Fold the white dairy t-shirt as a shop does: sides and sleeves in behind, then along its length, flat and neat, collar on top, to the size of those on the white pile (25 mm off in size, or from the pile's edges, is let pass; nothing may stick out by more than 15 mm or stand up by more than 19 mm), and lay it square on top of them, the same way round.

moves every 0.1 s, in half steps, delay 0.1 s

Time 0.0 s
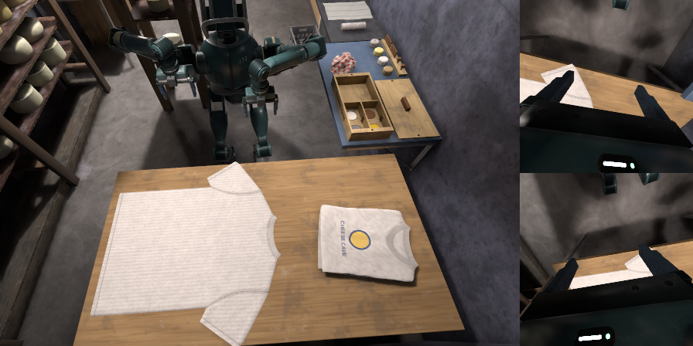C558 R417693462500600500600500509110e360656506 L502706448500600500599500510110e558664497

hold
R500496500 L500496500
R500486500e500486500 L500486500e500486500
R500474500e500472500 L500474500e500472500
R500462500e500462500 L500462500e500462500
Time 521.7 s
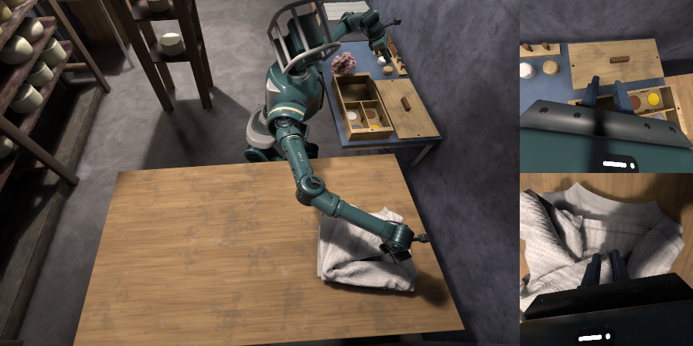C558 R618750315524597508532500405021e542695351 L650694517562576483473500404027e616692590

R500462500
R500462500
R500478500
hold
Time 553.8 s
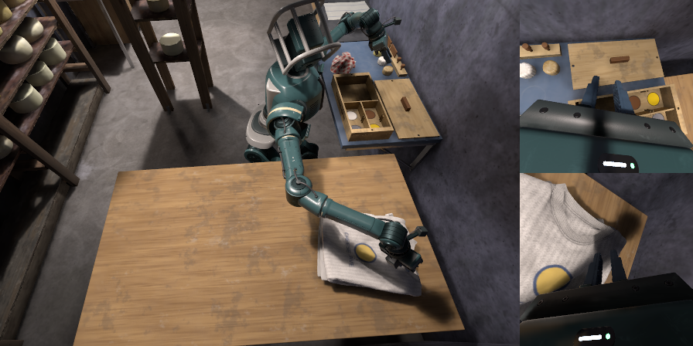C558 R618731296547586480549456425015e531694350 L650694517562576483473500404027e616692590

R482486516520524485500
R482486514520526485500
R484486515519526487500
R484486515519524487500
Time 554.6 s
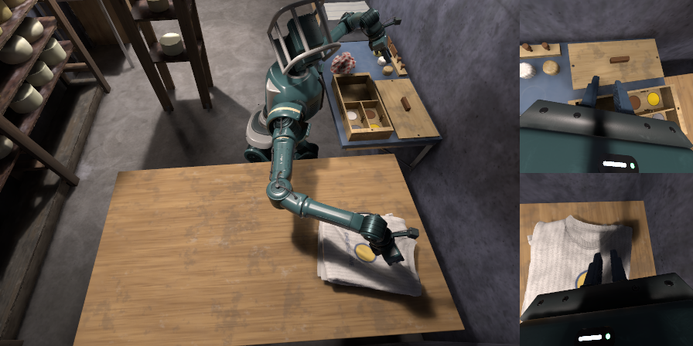C558 R610724303558580484508475404015e517699350 L650694517562576483473500404027e616692590

R485488513517520488500
R486488511517520488500
R486490511516520490500
R488490512515518492500
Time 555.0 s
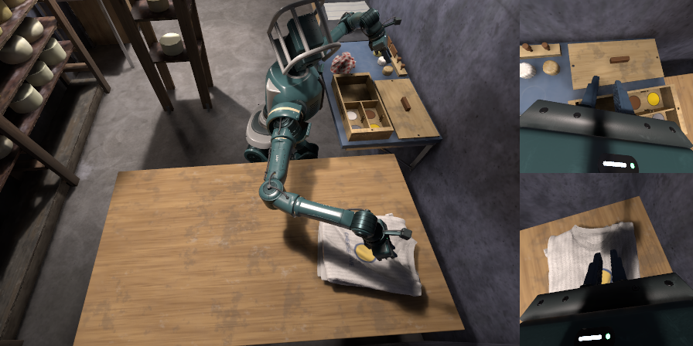C558 R607721306563576484490487401015e511702351 L650694517562576483473500404027e616692590

R488490512513518491500
R489490510511516490500
R493494506507510494500
hold
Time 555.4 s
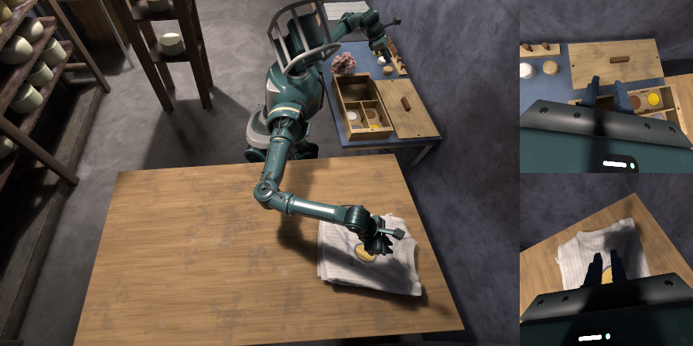C558 R604719309566573482476498403015e507704352 L650694517562576483473500404027e616692590

hold
hold
R481502502
R461502504
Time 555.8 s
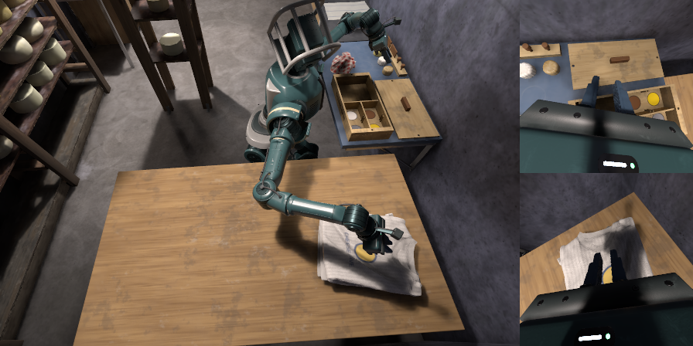C558 R604719309566573482474499403015e507704352 L650694517562576483473500404027e616692590

R443500504
R436500505e461530517
R442500506e465530517
R454500505e473522514
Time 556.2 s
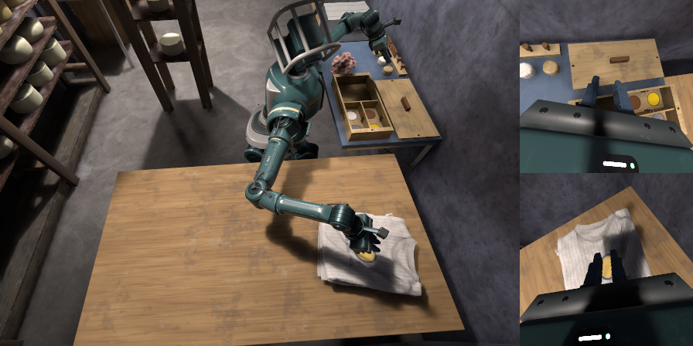C558 R593719310566573482474499403015e499710355 L650694517562576483472500404027e616692590

R474502503e485512508
R493500501e496506503
hold
hold
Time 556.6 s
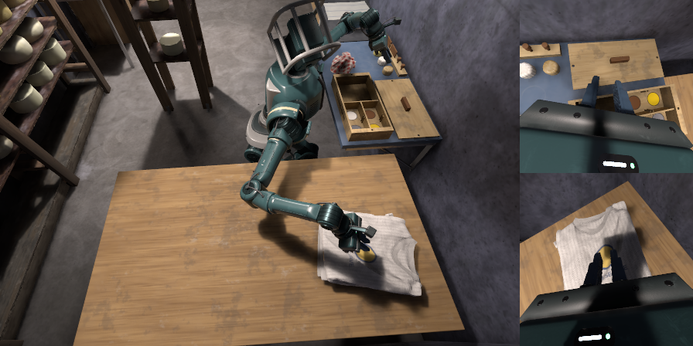C558 R587719311566573482474499403015e495713357 L650694517562576483473500404027e616692590

R484502501
R465502503
R451502506
R439504507
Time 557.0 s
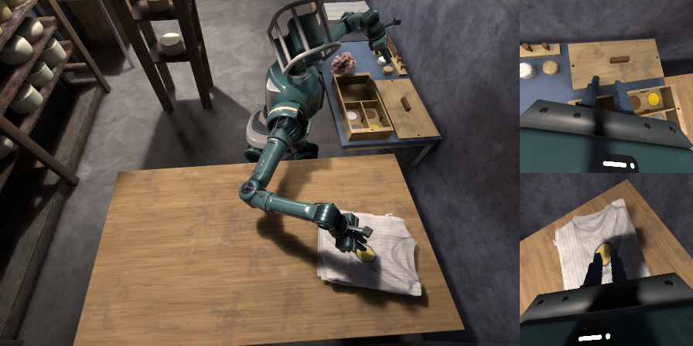C558 R583719311566573482474499403015e493714359 L650694517562576483473500404027e615692590

R438504506
R438504506e474528523
R448504506
R459502503
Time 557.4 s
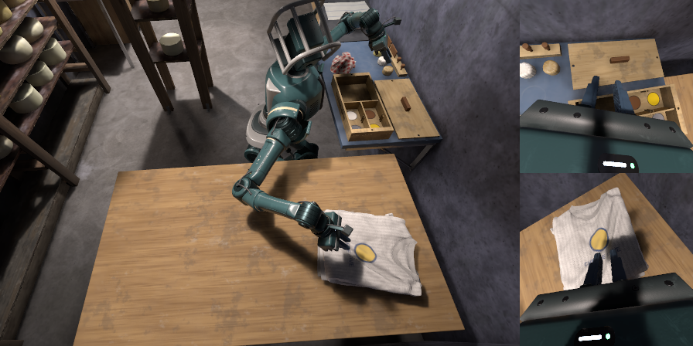C558 R570720313566573482474499403015e487720364 L650694517562576483473500404027e615692590

R478502500
hold
hold
hold
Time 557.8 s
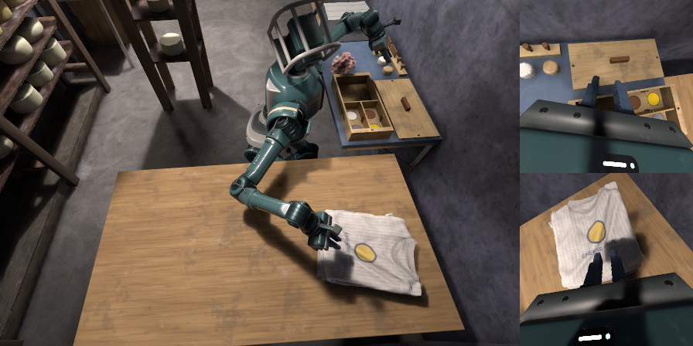C558 R564720313566573482474499403015e484722366 L650694517562576483473500404027e616692590

R480502504
R458502504
R440502505e480522524
R432504508e478524527
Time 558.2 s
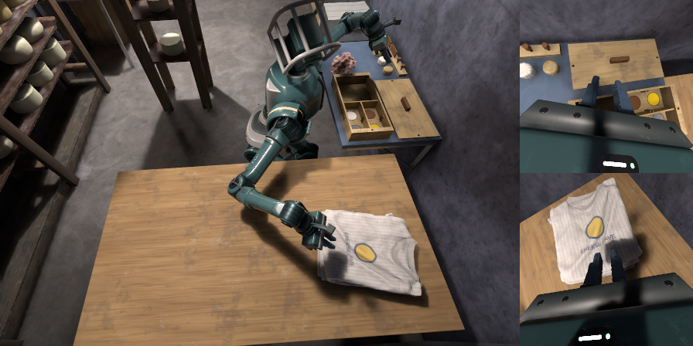C558 R558721314566573482474499403015e482723368 L650694517562576483473500404027e616692590

R437506508e479520526
R451504506e483514521
R472502502
hold
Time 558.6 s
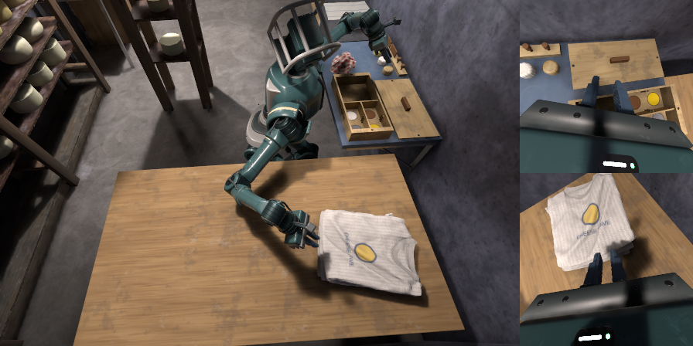C558 R546721315566573482474499403015e478728373 L650694517562576483473500404027e616692590

hold
hold
R513516486502498510500
R526528473504496520500
R533532467507496523500
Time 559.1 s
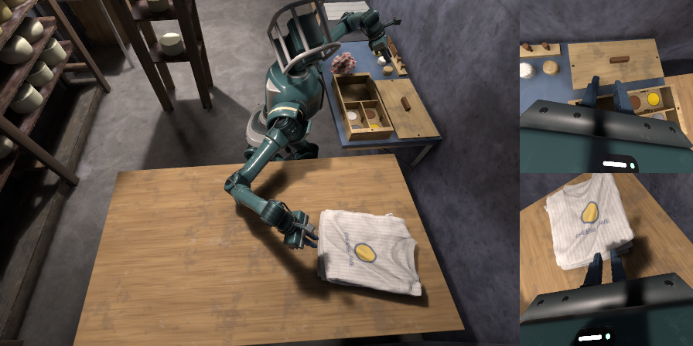C558 R546723314564575483475499403015e478726373 L650694517562576482473500404027e616692590

R532534469505496522500
R532534471504496524500
R532532469504496524500
R532532469505496522500
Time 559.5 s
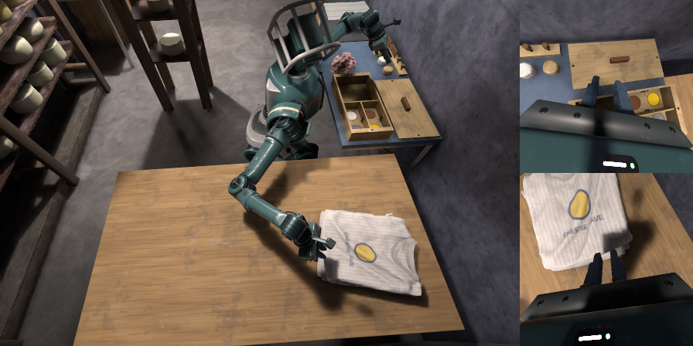C558 R553730307550586488478500402015e484718365 L650694517562576483473500404027e616692590

R531532468505496522500
R530532470505496522500
R531532472503496521500
R524534478500496513500
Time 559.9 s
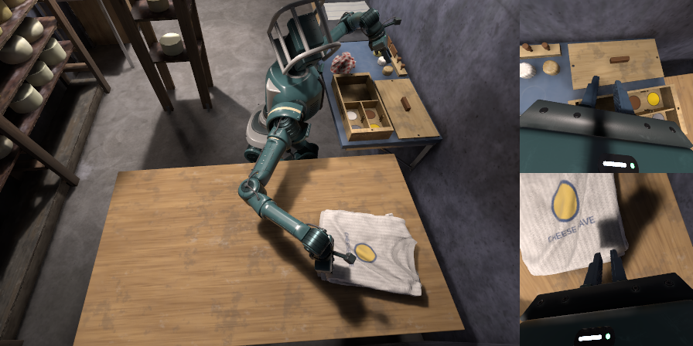C558 R560737300535594494482501402015e495710357 L650694517562576483473500404027e616692590

R514536484
R508536488
R510534489
R505532494
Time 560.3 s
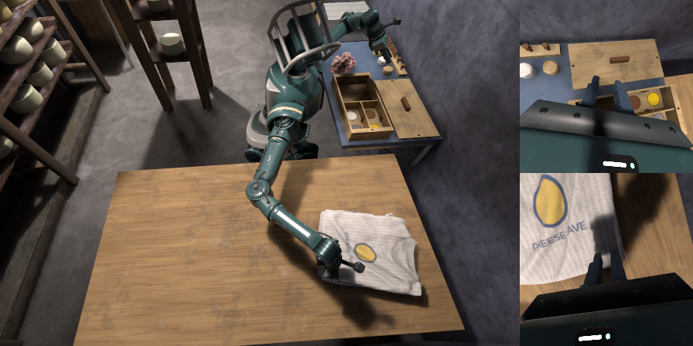C558 R564745296529596495484500401015e500707355 L650694517562576483473500404027e616692590

R501526498
R497516501
hold
R500500500
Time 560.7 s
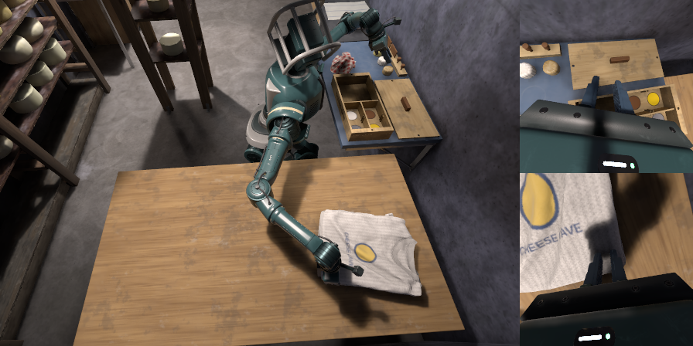C558 R564751296529595495483500401015e500707355 L650694517562576483473500404027e616692590

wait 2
R500504500
R500510500e502510501
R498512499e500508500
R498510499
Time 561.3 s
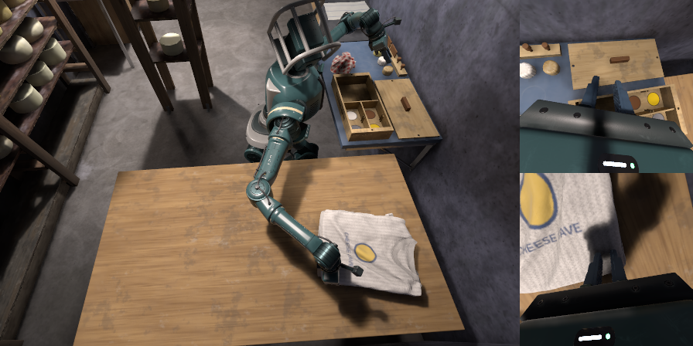C558 R564752296529595495484500401015e500707355 L650694517562576483473500404027e616692590

hold
hold
hold
R500502500
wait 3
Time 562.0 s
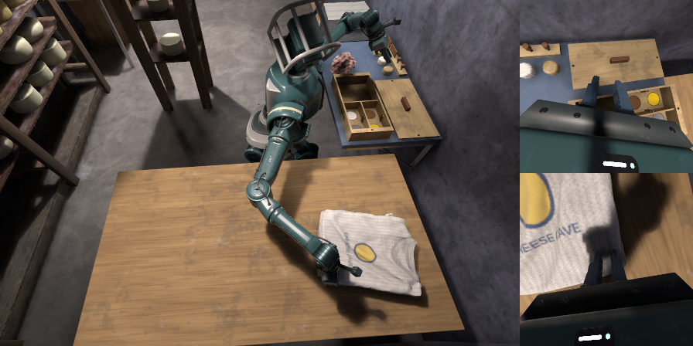C558 R564753296529595495484500401016e500708355 L650694517562576483473500404027e616692590

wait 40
R499504502
R497506501
R496504500
R494502499
R492502498
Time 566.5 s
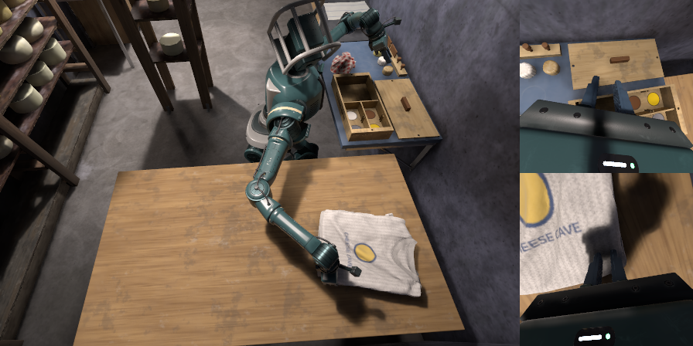C558 R564753296530595495484500401015e499708355 L650694517562576483473500404027e616692590

R492502498
R492502498
R492502498
R490502498
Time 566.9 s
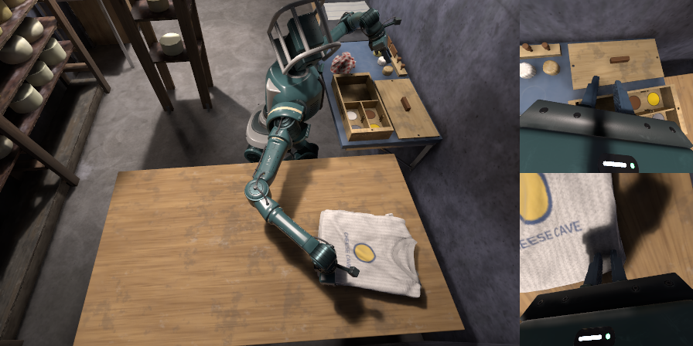C558 R562754295530595495484500401015e499708355 L650694517562576483473500404027e616692590

R492502498
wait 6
R498500499
hold
hold
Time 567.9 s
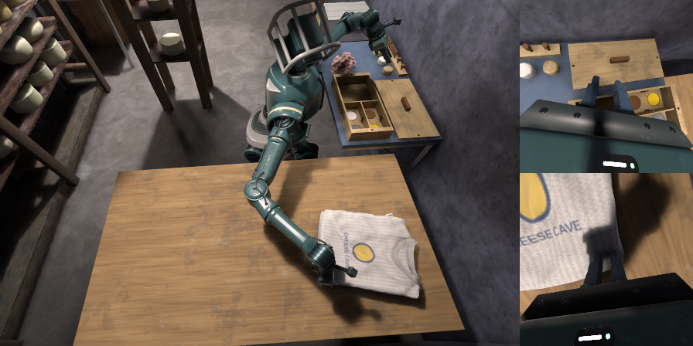C558 R561754295530595495484500401015e498708356 L650694517562576483473500404027e616692590

R500502500
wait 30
R500490500
R501474503
R511452510
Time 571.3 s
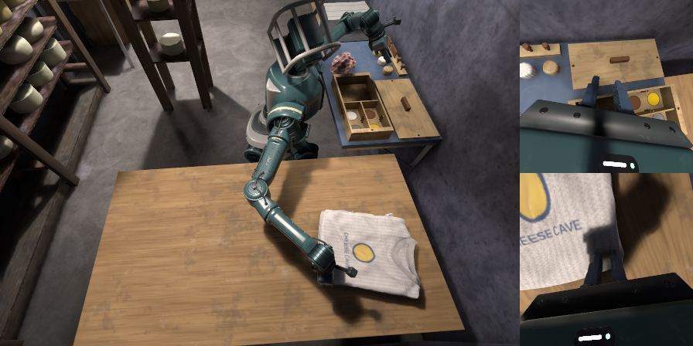C558 R561753295529595495484500401015e498708356 L650694517562576483473500404027e616692590

R525438518
R549450532
R573472543
R580484547
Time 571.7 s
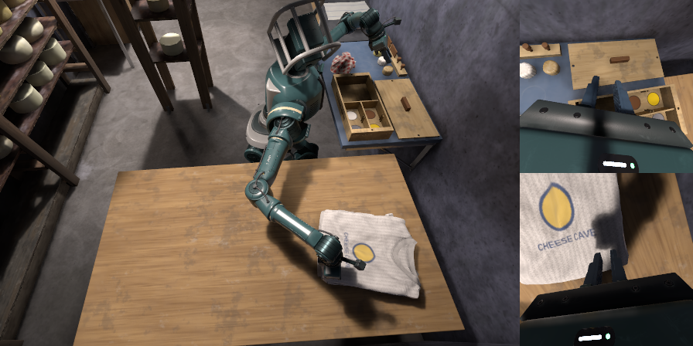C558 R566742299530595495483500401015e500707355 L650694517562576483473500404027e616692590

R582482547
R583482548
R581484549
R579484548
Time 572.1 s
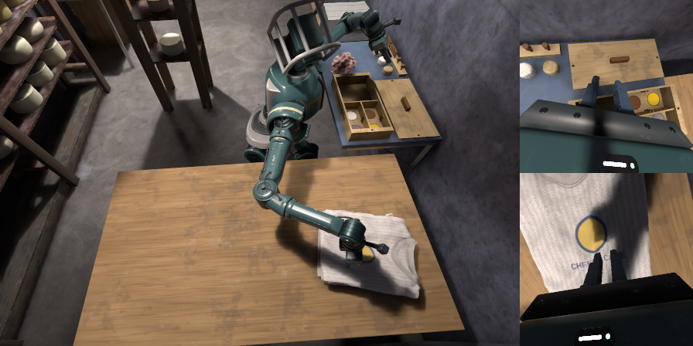C558 R584738309529595494483499401015e508703352 L650694517562576483473500404027e616692590

R582484547
R582484547
R580486547e555472497
R573498543e550478497
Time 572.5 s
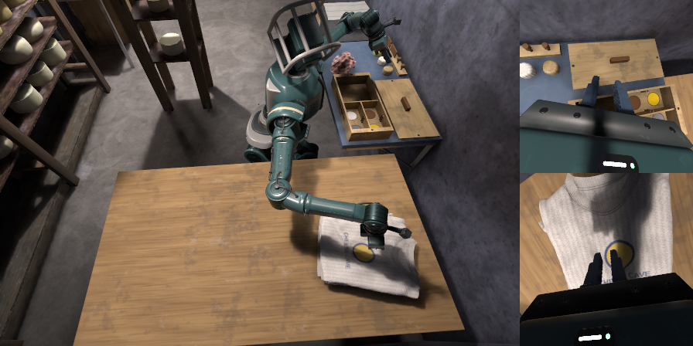C558 R602735320529595495483499401015e519699350 L650694517562576483473500404027e616692590

R564510537e545486499
R559522535502500501500e544490501
R561522535
R561520535
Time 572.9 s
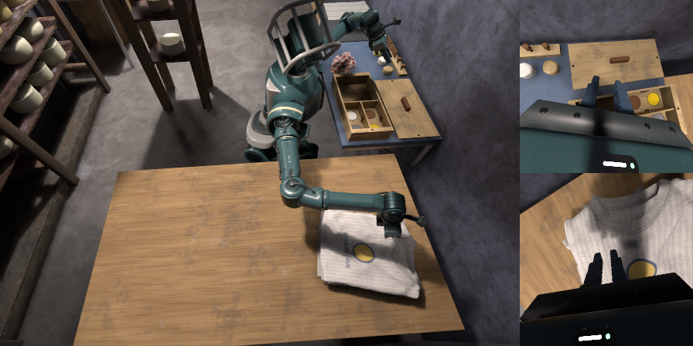C558 R617736328529596495483500401015e530695350 L650694517562576483473500404027e616692590

R561520535
R562520534
R557518534
R534510521
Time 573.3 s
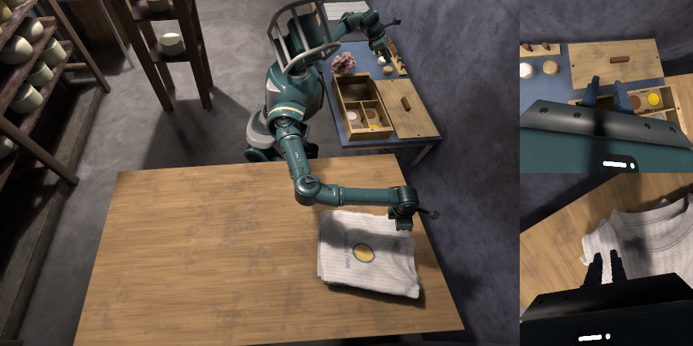C558 R630741336529596495483500401015e541694351 L650694517562576483473500404027e616692590

R510504507
hold
hold
R505518503
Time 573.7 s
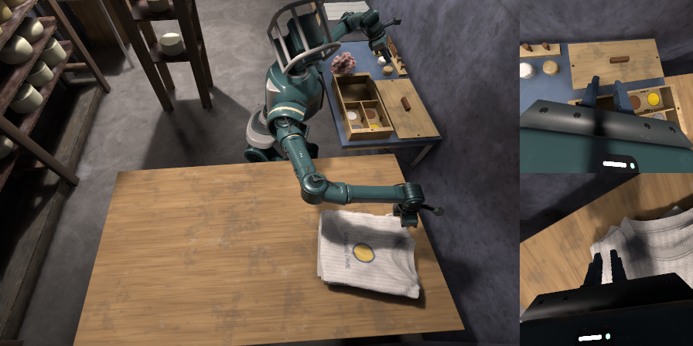C558 R635742339529596495483500401015e545694352 L650694517562576483473500404027e616692590

R513536506
R514544507
R513540506
R509526504
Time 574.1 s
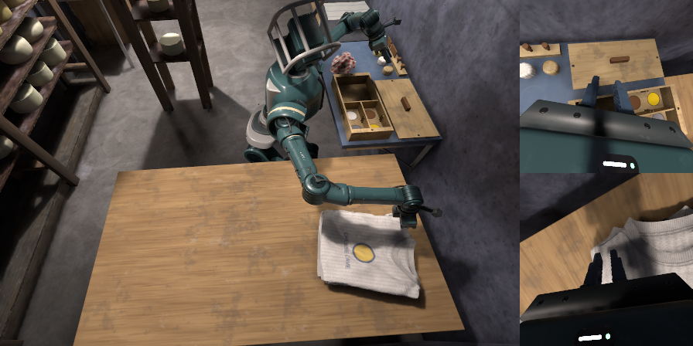C558 R637748340529596495483500401015e547695352 L650694517562576483473500404027e616692590

hold
hold
hold
R500506500
R500512500
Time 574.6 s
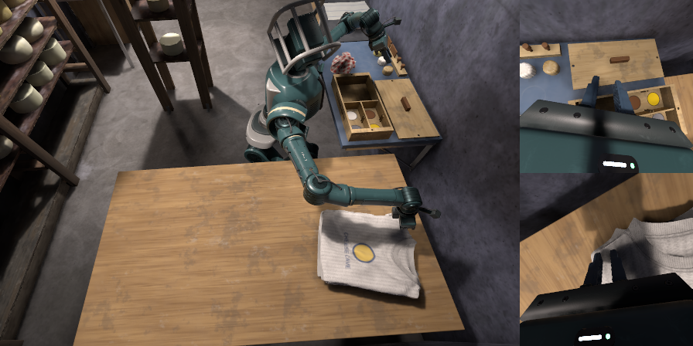C558 R638752340529596495483500401015e548696352 L650694517562576483473500404027e616692590

R500514500
R500512500
R500508500
hold
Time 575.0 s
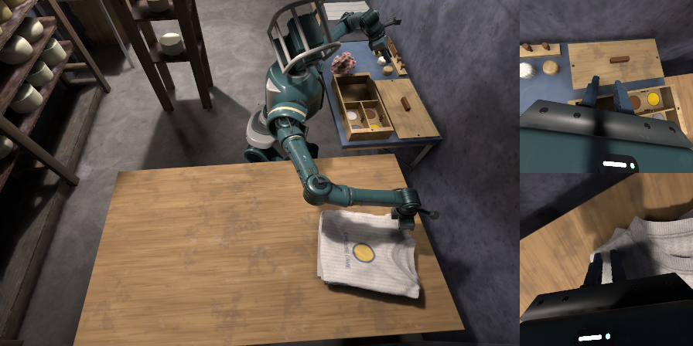C558 R638754340529596495483500401015e548697352 L650694517562576483473500404027e616692590

hold
R499502502
R499502506
R501502507
R501502507
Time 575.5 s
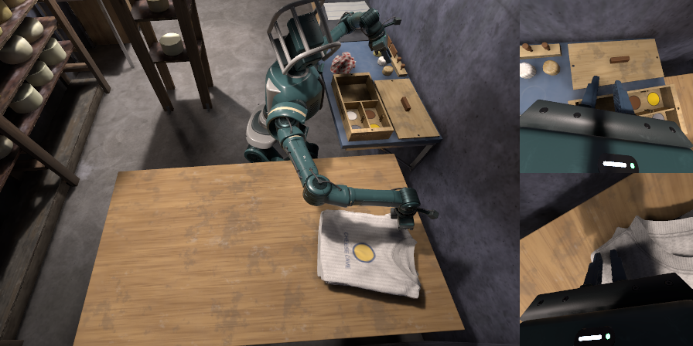C558 R638754341529596495483500401015e548697352 L650694517562576483473500404027e616692590

R500502509
R498502508
R499502506
R501502507
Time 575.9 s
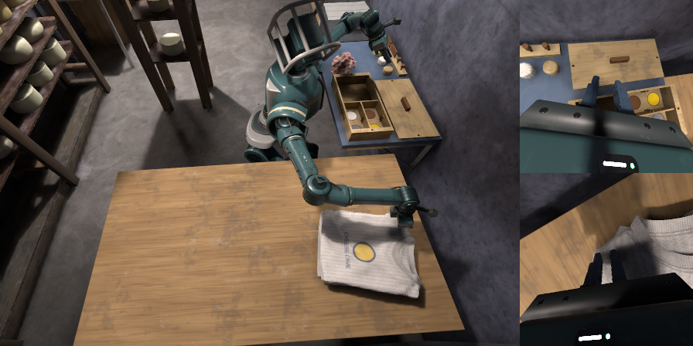C558 R638754342529596495483500401015e548697352 L650694517562576483473500404027e616692590

hold
hold
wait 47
R501502503
R500502504
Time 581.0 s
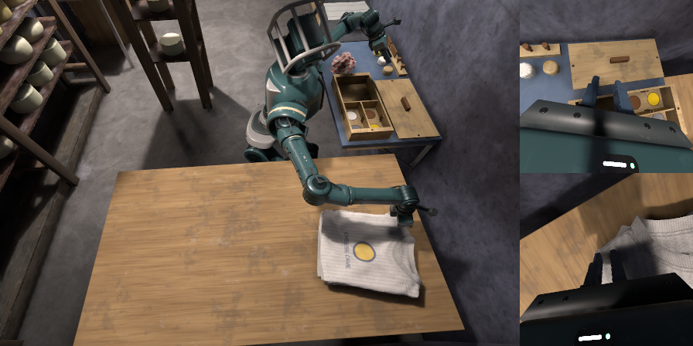C558 R638754343529596495483500401015e548697352 L650694517562576483473500404027e616692590

R502502505
R502500505
R500490504e502490501
R499478502
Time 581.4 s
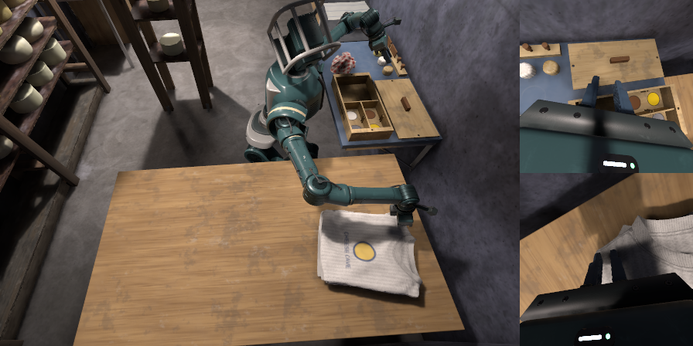C558 R638754344529596495483500401015e548697352 L650694517562576483473500404027e616692590

R499466497
R496458494
R496456494
R496458494
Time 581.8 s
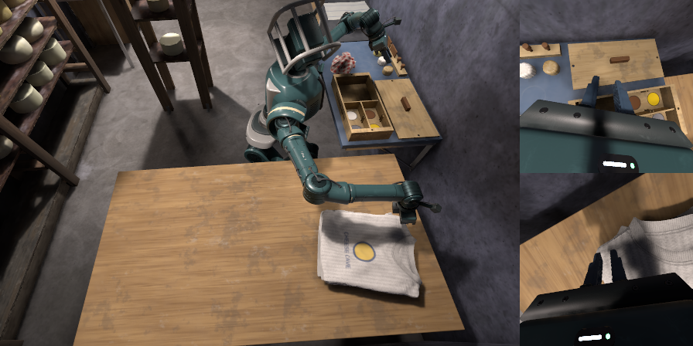C558 R638747343529596495483500401015e548695352 L650694517562576483473500404027e616692590

R497474496
hold
hold
R484490486499502493500
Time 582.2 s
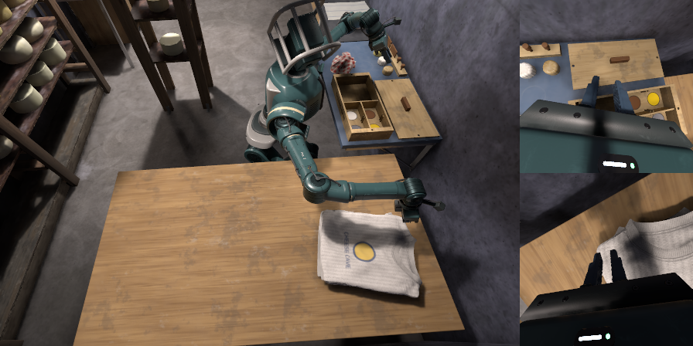C558 R637742343529596495483500401015e547693352 L650694517562576483473500404027e616692590

R465478472497504488500
R451468463497504483500
R448464460496504480500
R444462456495504478500
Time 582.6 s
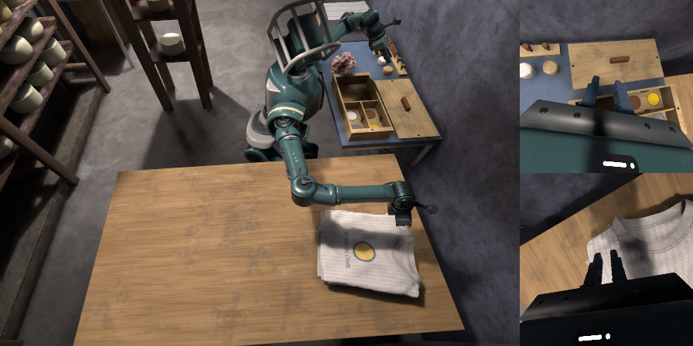C558 R629737337539592492481500402015e537694350 L650694517562576482472500404027e615692590

R438460453495504478500
R435458451495504478500
R436458452495504478500
R440460454497504479500
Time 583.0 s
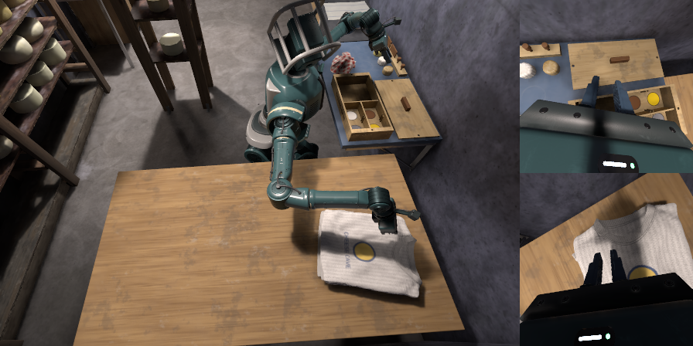C558 R615728327553584487478499403015e518699350 L650694517562576482472500404027e615692590

R445464456496504480500
R454470463497504483500
R461474470498502486500
R477484483497502492500
